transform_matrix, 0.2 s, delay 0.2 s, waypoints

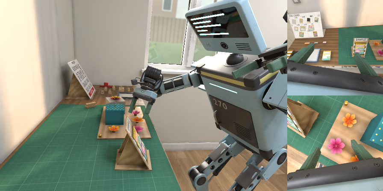R 544 -120 105, 38 21 -90, 47 -88 -1, 85. L 405 307 387, 89 -10 -45, -25 -92 -30, 110. Base. Camera 797 608 430, -34 -89 -29, -94 33 7
right matrix: 0.796 0.468 0.385 0.544 0.418 -0.884 0.209 -0.120 0.438 -0.006 -0.899 0.105; gripper: 0.085
left matrix: 0.384 -0.251 0.889 0.405 -0.378 -0.921 -0.096 0.307 0.842 -0.299 -0.448 0.387; gripper: 0.110
base: 0.000 0.000 0.000

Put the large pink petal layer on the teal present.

right matrix: 0.856 0.366 0.364 0.560 0.335 -0.930 0.148 -0.112 0.393 -0.005 -0.919 0.069
left matrix: 0.383 -0.251 0.889 0.405 -0.378 -0.921 -0.097 0.307 0.843 -0.299 -0.448 0.387
